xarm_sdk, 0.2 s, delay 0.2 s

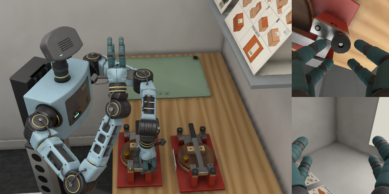R 349 -69 680, -25 60 76, 29 -70 66, 99, tips 19 -58 131, 19 58 131, -19 58 131, -19 -58 131. L 458 -101 125, -6 -6 -100, 75 -66 0, 42, tips 19 29 131, 19 -29 131, -19 -20 131, -19 20 131. Base. Camera 806 -1008 1282, -27 73 -63, 94 35 0
right.set_servo_cartesian([349.5, -69.0, 679.7, 41.0, 0.3, -157.4])
right.set_gripper_position(757)
right.move_thumb(18.6, -57.8, 130.9)
right.move_index(18.6, 57.9, 131.3)
right.move_middle(-18.6, 57.9, 131.0)
right.move_ring(-18.6, -58.0, 131.1)
left.set_servo_cartesian([458.2, -101.3, 125.0, -179.8, 4.7, 48.6])
left.set_gripper_position(319)
left.move_thumb(18.6, 28.8, 130.5)
left.move_index(18.6, -29.3, 130.7)
left.move_middle(-18.6, -19.6, 131.4)
left.move_ring(-18.6, 20.4, 131.2)
base.move(0.0, 0.0, 0.0)

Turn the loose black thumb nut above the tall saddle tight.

right.move_thumb(18.6, -58.2, 130.9)
right.move_index(18.6, 57.8, 131.3)
right.move_middle(-18.6, 57.3, 131.2)
left.set_servo_cartesian([475.0, -101.4, 124.6, -180.0, 3.9, 108.3])
left.set_gripper_position(281)
left.move_thumb(18.7, 26.8, 131.5)
left.move_index(18.6, -26.3, 131.7)
left.move_middle(-18.6, -26.2, 131.0)
left.move_ring(-18.6, 26.2, 131.0)
base.move(0.1, -0.1, 0.0)
